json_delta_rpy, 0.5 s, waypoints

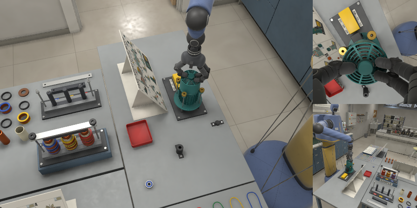R 630 -345 236, -2 1 -100, -85 52 2, 37, tips 0 -30 157, 15 29 160, -15 29 159. Base. Camera 1033 484 1357, -15 -54 -83, -96 27 0

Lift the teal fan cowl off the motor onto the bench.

{"arm": {"position": {"x": 0.0, "y": -0.5, "z": 9.9}, "rotation": {"roll": 0.1, "pitch": 0.3, "yaw": 0.1}, "grip": 0.16, "thumb": {"thumb_x": 0.0, "thumb_y": 6.2, "thumb_z": 1.1}, "index": {"index_x": 0.0, "index_y": -8.6, "index_z": 0.9}, "middle": {"middle_x": 0.0, "middle_y": -8.3, "middle_z": 0.4}}, "base": {"forward": 0.1, "left": 0.0, "turn_left": 0.0}}
